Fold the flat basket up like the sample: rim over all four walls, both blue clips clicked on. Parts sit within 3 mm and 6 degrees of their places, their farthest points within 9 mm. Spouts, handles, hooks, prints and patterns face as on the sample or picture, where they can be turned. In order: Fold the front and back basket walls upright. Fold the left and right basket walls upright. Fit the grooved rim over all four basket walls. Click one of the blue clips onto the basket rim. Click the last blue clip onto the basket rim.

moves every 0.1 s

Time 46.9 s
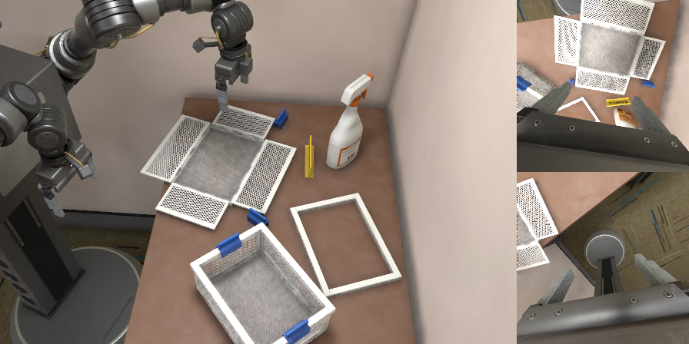C549 R396727428500600500459500409110e382644368 L486712498500600500541500591110e425640480

hold
L500500503
R500500500
hold
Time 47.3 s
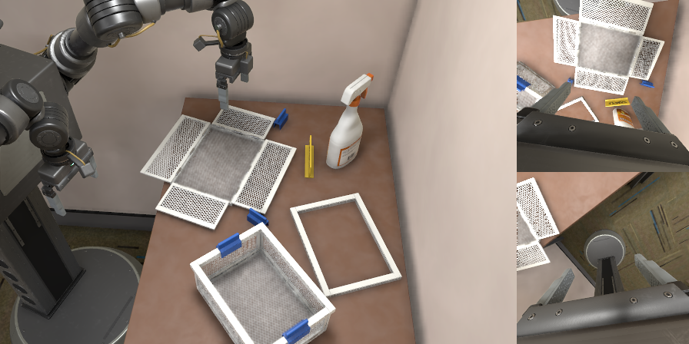C549 R397727429500600500459500409110e382644369 L486712500500600500541500591110e425640480

hold
hold
hold
hold
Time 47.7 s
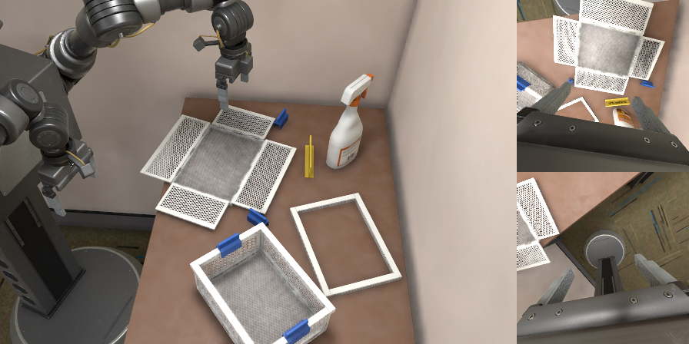C549 R397727429500600500459500409110e382644369 L486712500500600500541500591110e425640480

L503499501500499499500
L512496503501498495500
L527490507503495490500e505506497
L542483511504493484500e509511495
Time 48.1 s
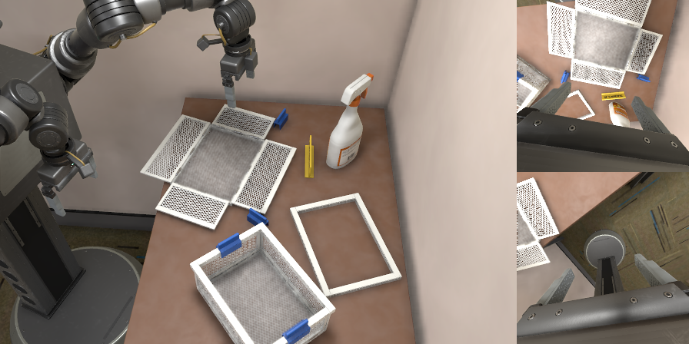C549 R397727429500600500459500409110e382644369 L490710501506600502538496592110e426640480

L556475514505491479500e512514494
L567466514507491474500e513517493
L574456510508492470500e514520492
L577446501508495466500e515524490
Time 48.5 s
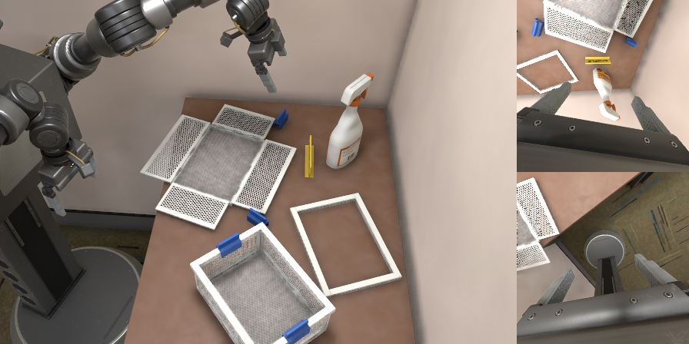C549 R397727429500600500459500409110e382644369 L517696506540591514521477595110e431646478

L577439488508500464500e515526488
L572438469509506465500e515529486
L565443449509512468500e515531486
L554456430509517473500e514533486
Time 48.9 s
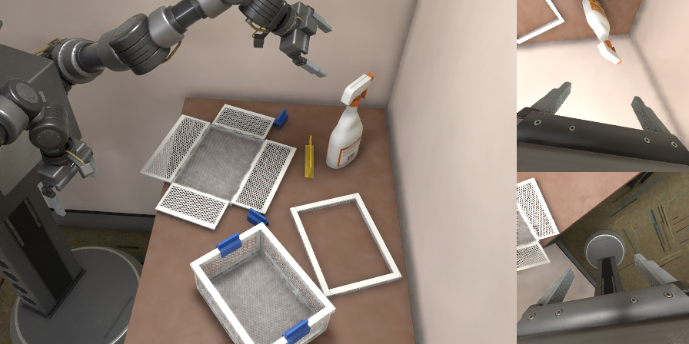C549 R397727429500600500459500409110e382644369 L543674493575564517515459590110e437656475

L542474414509522479500e512533486
L530496403510525485500e511534485
L517518401510525493500e507533487
L507536407509524499500e506531489
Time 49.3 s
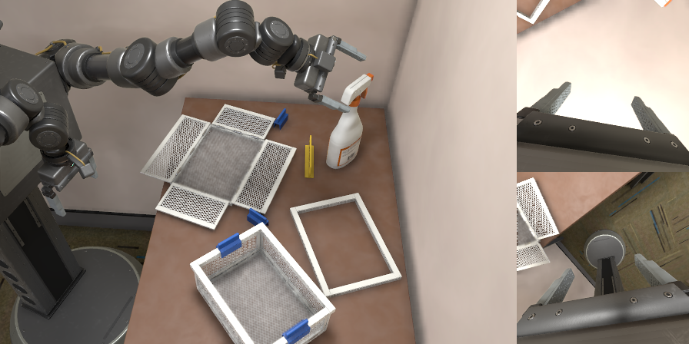C549 R397727429500600500459500409110e382645369 L553674458586550499533445576110e442668471

L498548418508522503500e506528488
L493554432508519506500e504525490
L490552448507515507500e503521492
L490542465505511507500e502515495
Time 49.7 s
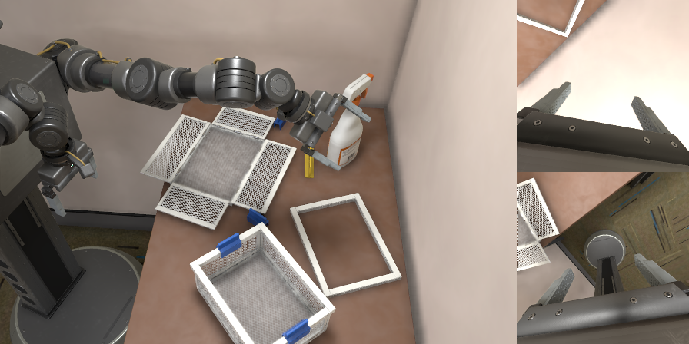C549 R397727429500600500459500409110e382644369 L551694434580558485553441561110e443677467

L492529479503507505500
L496513490
L498505497
hold
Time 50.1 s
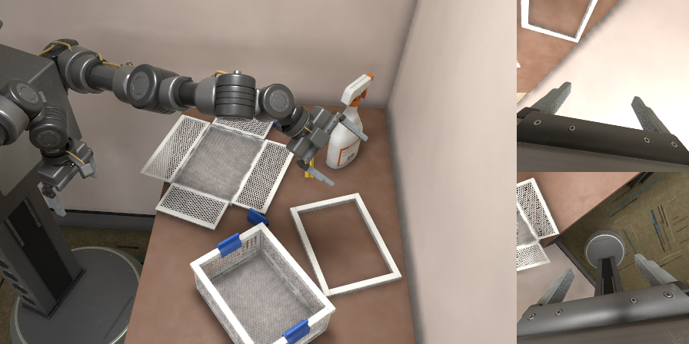C549 R397727429500600500459500409110e382644369 L549699430578561483558442557110e444680466

hold
L500499500
hold
L502496500500500499500
L506491500500501497500
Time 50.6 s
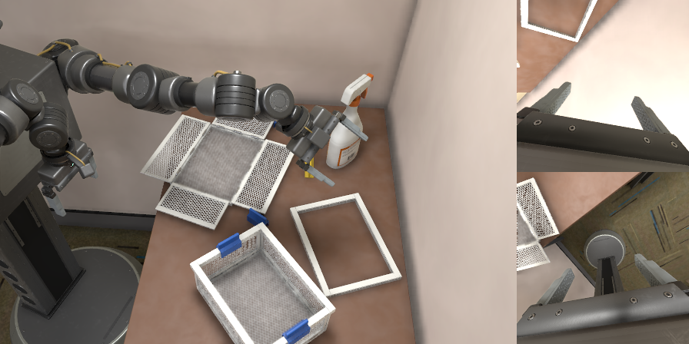C549 R397727429500600500459500409110e382644369 L550699430578560483557441557110e444680466

L511484500500501493500
L515476499500501490500e501503501
L518468496500502486500
L519462493500503484500e503504502
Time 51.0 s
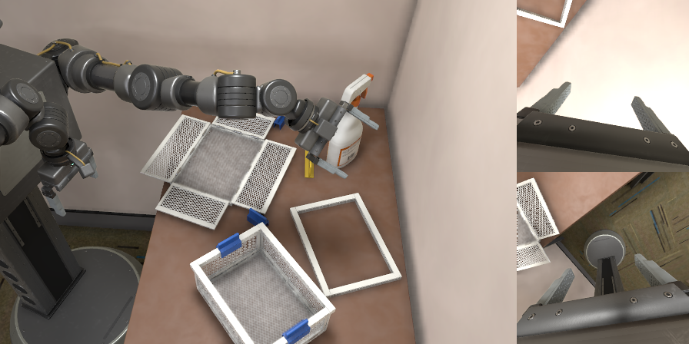C549 R397727429500600500459500409110e382644369 L555689429585549481550434556110e444680467

L518457488500505482500e503505502
L516453483502507480500e504505503
L511452476503510479500e504507501
L506456470506512479500e504509502
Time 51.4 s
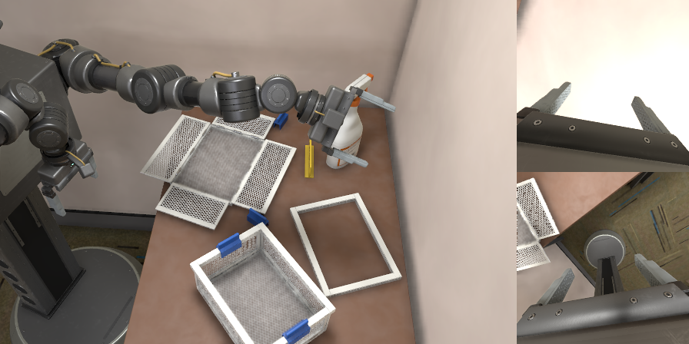C549 R397727429500600500459500409110e382644369 L561672423593527473537421550110e446681468

L500463465508514480500e505510502
L495472461511515481500e505511503
L490482458513515482500e506512503
L487495456515516484500e506512505
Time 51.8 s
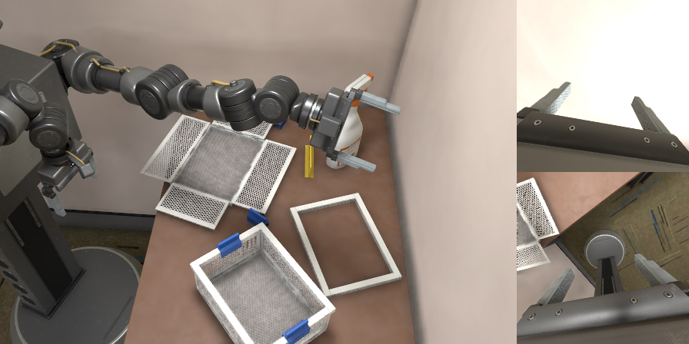C549 R397727429500600500459500409110e382644369 L558662408591510459524408531110e447684469

L483510454517517486500e508515504
L482524456519518489500e507514505
L480541457520518492500e507516504
L481554464521517496500e506513505
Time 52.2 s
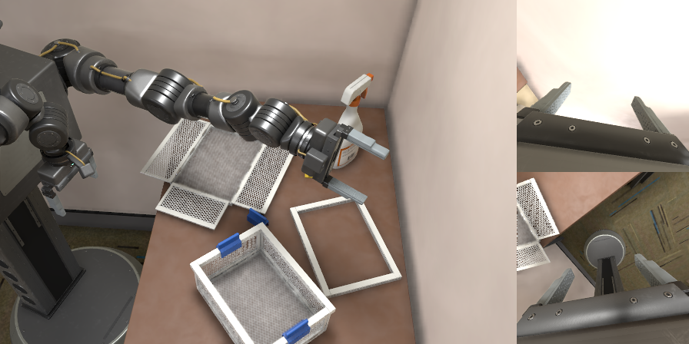C549 R397727429500600500459500409110e382644369 L552672392581510442515401503110e449689471

L481567472522516500500e506514505
L482573482523514503500e505512505
L483578491523512505500e505512505
L484578500522510506500e506511506
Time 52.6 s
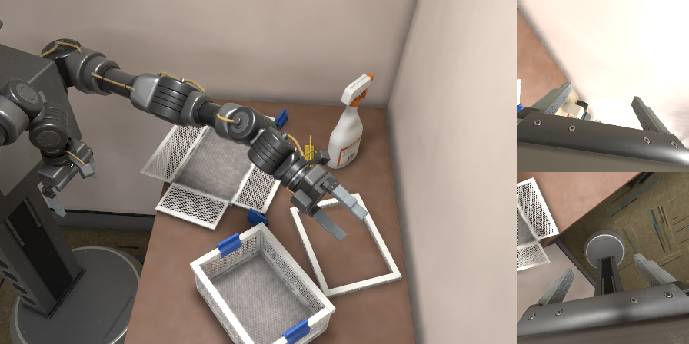C549 R397727429500600500459500409110e382644369 L545700385570531436516406471110e451694472

L487575509520507508500e505510506
L488569515519505508500e504509506
L490561518517504508500
L491550518514503507500
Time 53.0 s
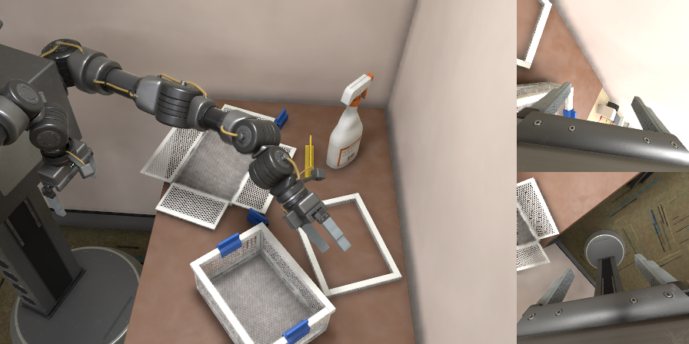C549 R397727429500600500459500409110e382645369 L541726391562553441522417449110e453698474

L493538516511501506500
L495526513508500504500e500501502
L497515508505500503500e498499499
Le498499499
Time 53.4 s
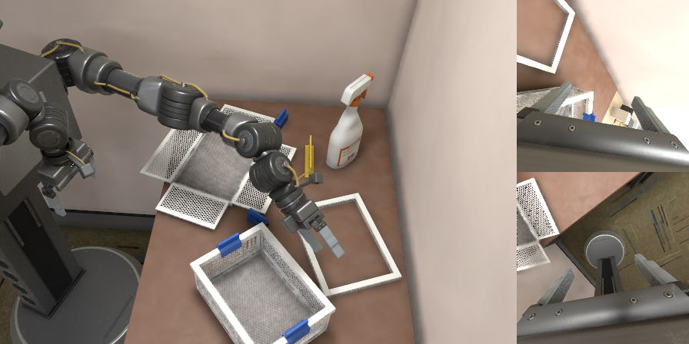C549 R397727429500600500459500409110e382644369 L540735395558561446526423441110e454700475

Le498500499
hold
hold
hold
L497494496499502499500e500497501
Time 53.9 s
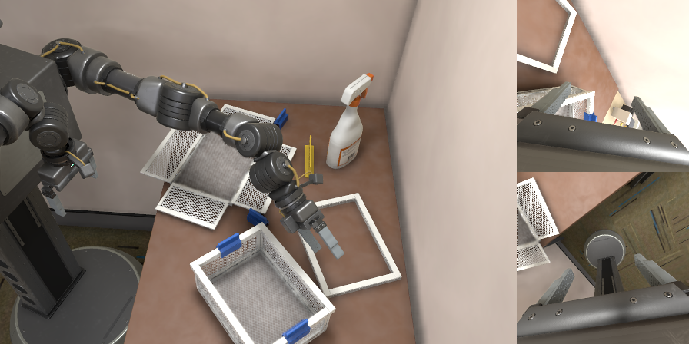C549 R397727429500600500459500409110e382644369 L539735395558561447526424441110e454700475

L491481487498506497500e500493500
L481463475497511494500e500486501
L468448464497516492500e497479502
L451442456498521491500e497472502
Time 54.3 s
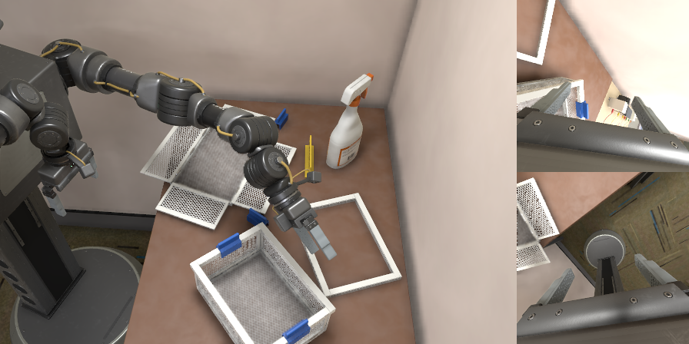C549 R397727429500600500459500409110e382644369 L533724387555556438514421441110e454695475

L433445455501526492500e496466503
L417456460505529495500e494462504
L406475472512530498500e491458505
L403498491519529501500e490456507
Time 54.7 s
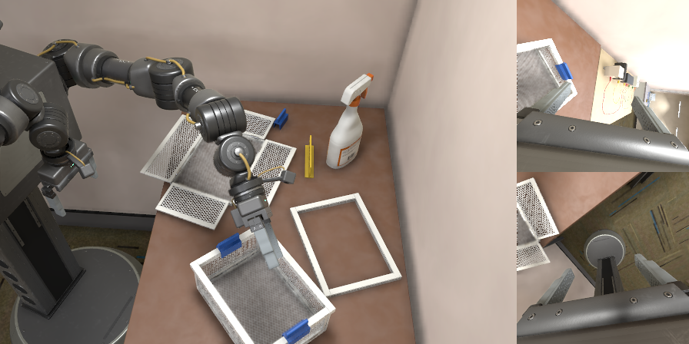C549 R397727429500600500459500409110e382645368 L505707372534556425486424437110e451682477

L408521514526525505500e488455509
L419538539532519508500e486456510
L435547561536511510500e484457511
L452547578537504510500e484460511
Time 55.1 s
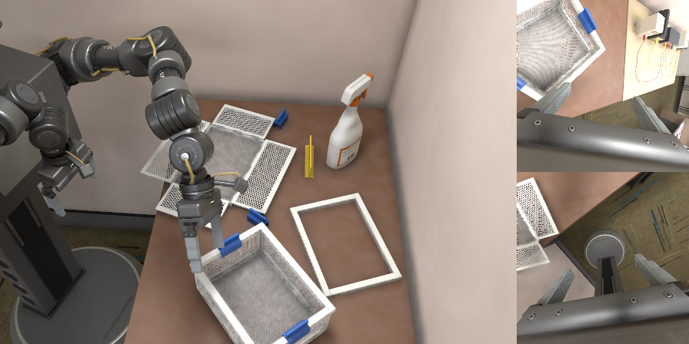C549 R397727429500600500459500409110e382645368 L476716380513579441472446421110e447665481

L466541587536497510500e484464511
L476532587533493509500e484469510
L482522578529491508500e485475507
L487514565523491506500e488480505
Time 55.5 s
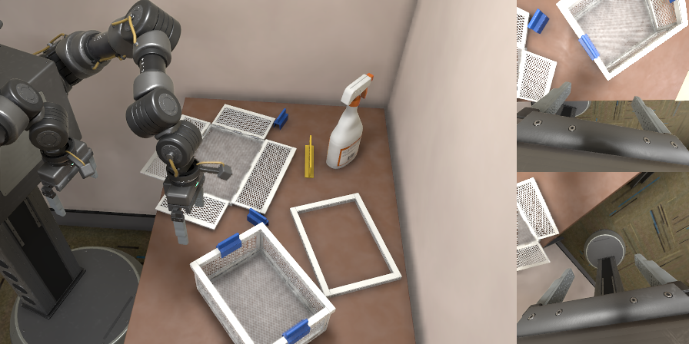C549 R397727429500600500459500409110e382645368 L463730411504598481480482404110e442653486

L491507545516494504500e492487503
L496503524508497502500e495493501
Le498498499
hold
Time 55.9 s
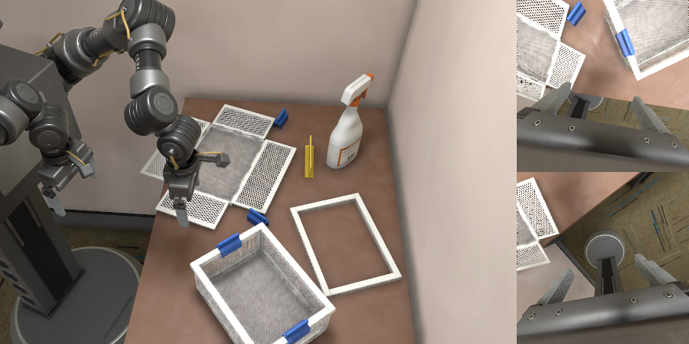C549 R397727429500600500459500409110e382645369 L461733427500600499488499401110e439649487

L500499499501500500500
hold
hold
B501500506
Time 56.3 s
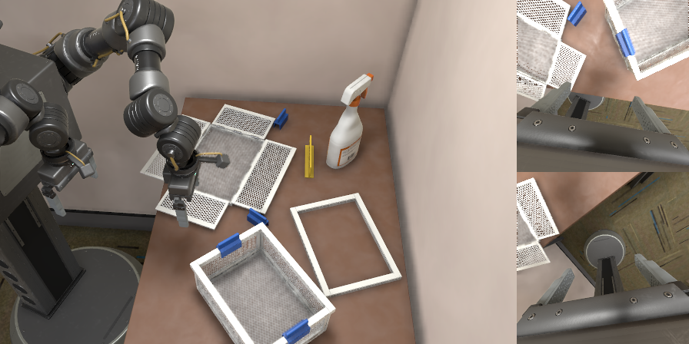C549 R397727429500600500459500409110e382644369 L461733426500600500488500401110e439649486

L500500500 B502500516
B504500529
L501501502 B505500541
B507500551
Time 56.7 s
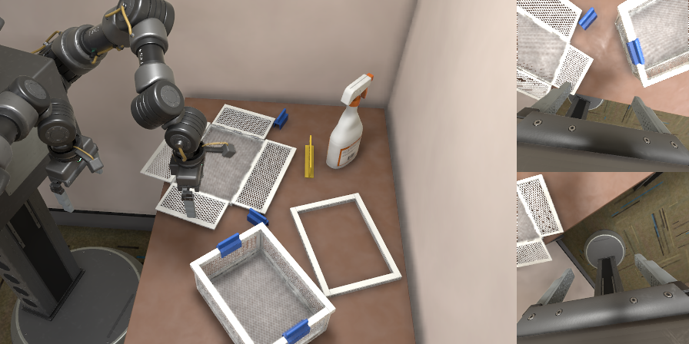C549 R401727433500600500466500406110e391644372 L465733435500600501495501400110e439649493

R501500502 L501500503 B508500560
B509501568
B510501574
B511501578
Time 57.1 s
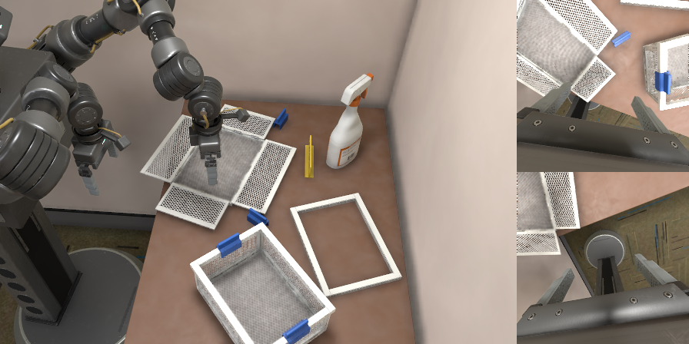C549 R410727446500600500485500401110e412644384 L473733461500600500514500401110e436649513

L500500501 B511501580
B511501582
B511501580
B511501578
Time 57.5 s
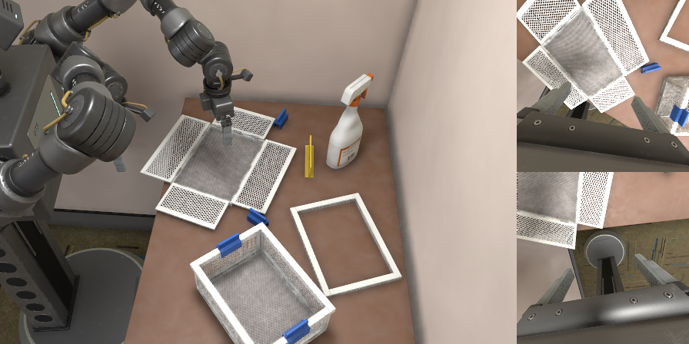C549 R418727462500600500505500400110e434644405 L476733490500600500534500406110e428649535

B510501574
B509501567
B508501559
B507500550
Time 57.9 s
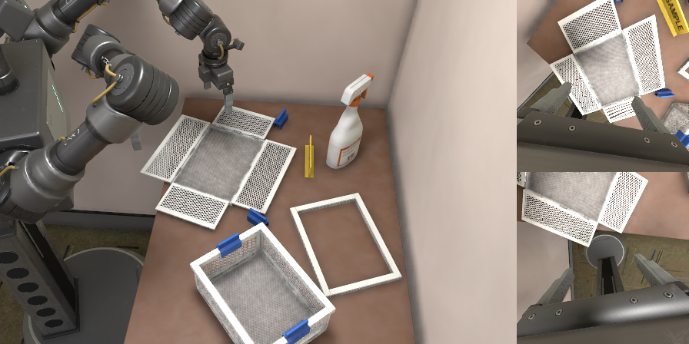C549 R422727481500600500528500404110e449644425 L472733521500600500555500416110e417649552

L500499498 B505500540
B504500528
B502500517
R500500498 L500500497
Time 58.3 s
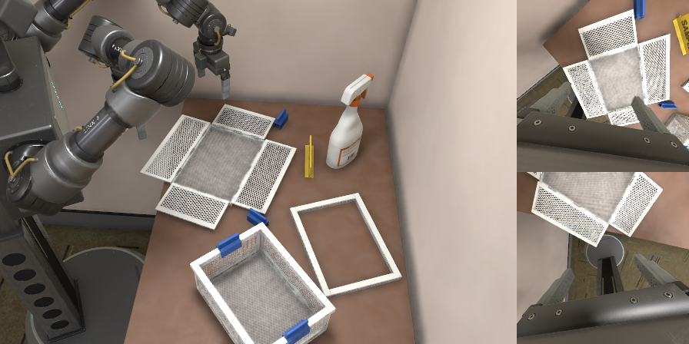C549 R422727489500600500536500407110e455644436 L469733533500600500562500421110e411649559

hold
hold
hold
hold
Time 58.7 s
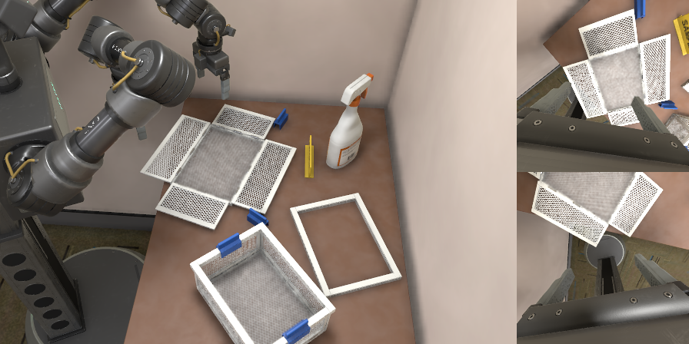C549 R422727488500600500536500407110e455644436 L469733532500600500562500422110e411650559

hold
R507504499500505500460
R516509497501511499460 L499501499500500500460
R528515496501519499460e507505488 L493506497500498500460
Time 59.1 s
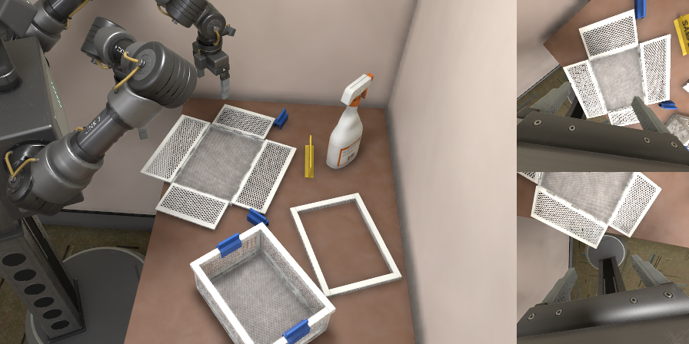C549 R423728488500600500533500406099e456646435 L468733532500600500562500422110e411650559

R537520495502525498460e508505484 L486513495501496501460
R544523494502530498460e512511484 L476521493502493502460
R546525494502533497460 L468528490502491503460
R548526493502534497460 L462533488502489503460
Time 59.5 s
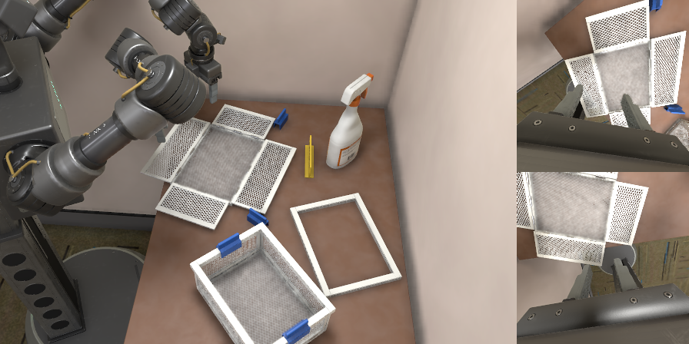C549 R440737486503600502494502400034e461650429 L461740530498600502568503427062e412652563

R549527493503534497466e513517487 L458537487502489503460
R550526493503534497500e510513487 L457538487502488504460
R549526493503534497500e510514490 L456538486502488504466
R548526493502534497500 L456537486502488504500
